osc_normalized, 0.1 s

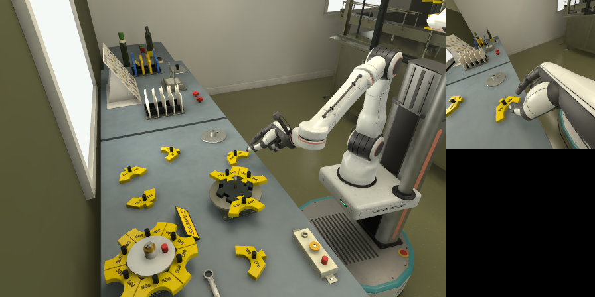R 554 -26 69, 64 -37 -67, -50 -86 0, 11, tips 31 42 177, 30 91 178, 8 57 91, -14 53 83, -30 53 77. Camera 894 895 700, -19 -82 -55, -97 24 -3

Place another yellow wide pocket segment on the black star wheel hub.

[0.032, -0.022, -0.008, 0.000, 0.000, 0.000, 0.84, 0.000, 0.000, 0.000, 0.000, 0.000, 0.000, 0.000, 0.000, 0.000, 0.000, 0.000, 0.000, 0.000, 0.000, 0.000]
